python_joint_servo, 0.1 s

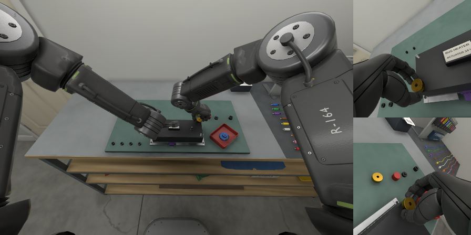R joints 114 2 -140 90 98 -75 147, 533 -103 89, 0 0 -100, 33 -94 0, 22, tips 12 20 104, 21 55 106, 5 56 106, -8 36 47, -18 35 43. L joints 120 16 -138 125 61 -67 138, 456 100 92, 0 0 -100, -92 -40 0, 22, tips 11 -22 104, 20 -57 106, 5 -56 106, -9 -36 47, -18 -35 42. Torso joints 741. Base. Head 0 49. Camera 133 1 558, 66 0 -75, 0 -100 0
right.servo_j([1.994, 0.031, -2.450, 1.565, 1.704, -1.308, 2.559])
right.gripper.move(0.022)
right.move_thumb(0.012, 0.020, 0.104)
right.move_index(0.021, 0.055, 0.106)
right.move_middle(0.005, 0.056, 0.106)
right.move_ring(-0.008, 0.036, 0.047)
right.move_little(-0.018, 0.035, 0.043)
left.servo_j([2.089, 0.272, -2.413, 2.174, 1.057, -1.165, 2.414])
left.gripper.move(0.022)
left.move_thumb(0.011, -0.022, 0.104)
left.move_index(0.020, -0.057, 0.106)
left.move_middle(0.005, -0.056, 0.106)
left.move_ring(-0.009, -0.036, 0.047)
left.move_little(-0.018, -0.035, 0.042)
torso.move(0.741)
base.move(0.000, 0.000, 0.000)
head.move(0.001, 0.850)

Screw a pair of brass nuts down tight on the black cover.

right.servo_j([2.018, 0.185, -2.411, 1.801, 1.312, -1.167, 2.341])
right.gripper.move(0.028)
right.move_thumb(0.012, 0.016, 0.104)
right.move_index(0.021, 0.059, 0.105)
right.move_middle(0.005, 0.060, 0.106)
left.servo_j([2.149, 0.312, -2.404, 2.194, 1.080, -1.133, 2.328])
left.gripper.move(0.028)
left.move_thumb(0.012, -0.017, 0.104)
left.move_index(0.020, -0.062, 0.106)
left.move_middle(0.005, -0.060, 0.106)
left.move_ring(-0.009, -0.035, 0.047)
left.move_little(-0.018, -0.034, 0.043)
head.move(0.000, 0.850)
